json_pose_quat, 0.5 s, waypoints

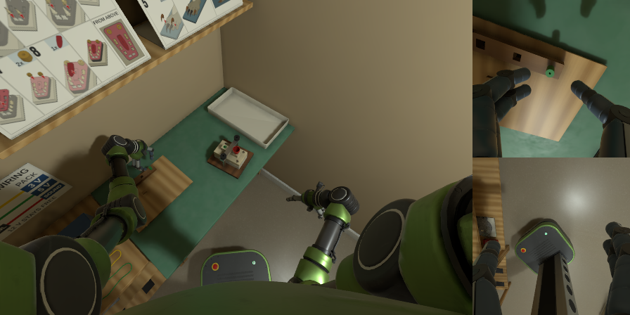R 326 -330 107, 6 -4 -100, -54 -84 0, 126, tips 0 -75 146, 12 74 147, -12 74 147. L 626 404 89, -4 3 -100, 85 -52 -5, 50, tips 0 34 145, 12 -34 147, -12 -33 146. Base. Camera 102 -4 970, 50 -5 -86, -9 -100 0
{"right": {"position": [0.326, -0.330, 0.107], "rotation": [0.011, 0.959, -0.280, 0.033], "gripper": 0.126, "thumb": [0.000, -0.075, 0.146], "index": [0.012, 0.074, 0.147], "middle": [-0.012, 0.074, 0.147]}, "left": {"position": [0.626, 0.404, 0.089], "rotation": [0.021, -0.873, -0.488, 0.010], "gripper": 0.050, "thumb": [0.000, 0.034, 0.145], "index": [0.012, -0.034, 0.147], "middle": [-0.012, -0.033, 0.146]}, "base": [0.000, 0.000, 0.000]}

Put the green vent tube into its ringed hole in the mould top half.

{"right": {"position": [0.326, -0.331, 0.107]}, "left": {"position": [0.625, 0.404, 0.080], "rotation": [0.025, -0.873, -0.488, 0.013], "thumb": [0.000, 0.033, 0.145], "index": [0.012, -0.032, 0.147], "middle": [-0.012, -0.032, 0.146]}}
